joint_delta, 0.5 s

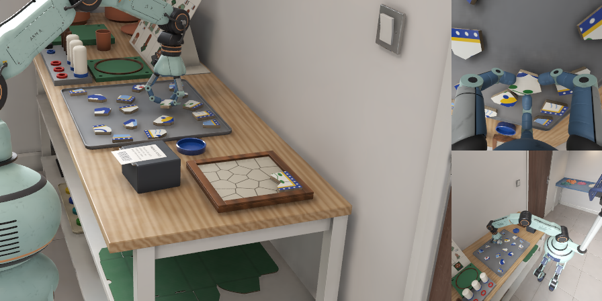R joints 62 51 61 9 69 39, 265 -553 30, -8 8 -99, -26 -96 -6, 40, tips 0 -28 133, 24 14 132, -24 15 133. Torso joints 144. Base. Camera -1663 16 813, 84 -33 -42, -35 -94 4

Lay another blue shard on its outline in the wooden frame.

R607446620493437238485t500504498i497498498m504497498 B500500500
